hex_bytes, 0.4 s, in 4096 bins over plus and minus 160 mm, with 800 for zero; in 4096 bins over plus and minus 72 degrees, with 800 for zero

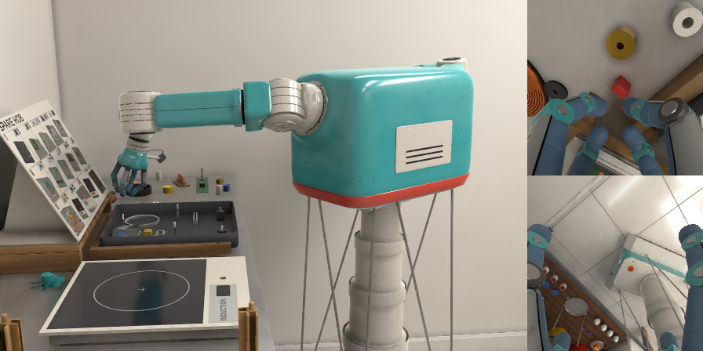R 316 369 1892, 0 100 -1, 24 -1 -97, 126, tips 0 -73 123, 72 0 123, 0 72 123, -72 0 123. L -390 429 1577, -30 95 3, 95 30 -10, 23, tips 0 18 123, 19 0 123, 0 -18 123, -19 0 123. Base. Camera 1296, 0 24 97, 100 0 0

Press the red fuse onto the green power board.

80080080080080080000080080080080080080080080080080080080080F86D9CF8007F87EED03800800800800800800800800800800800800800800800
